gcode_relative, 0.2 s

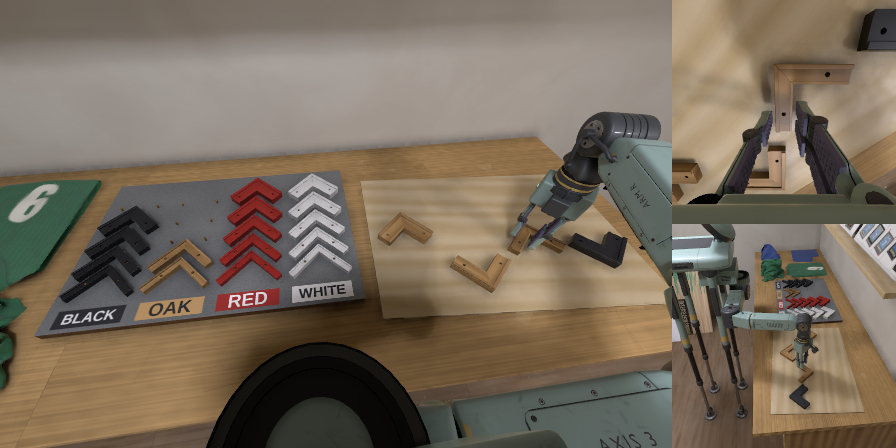R 539 -492 51, 0 1 -100, -77 -64 0, 29. Base. Head -8 50. Camera 232 -11 526, 64 -9 -77, -14 -99 0

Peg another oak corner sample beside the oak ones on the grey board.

G91 G1 X-0.2 Y1.3 Z-7.8 A-0.5 B0.1 C-0.5 S29.5
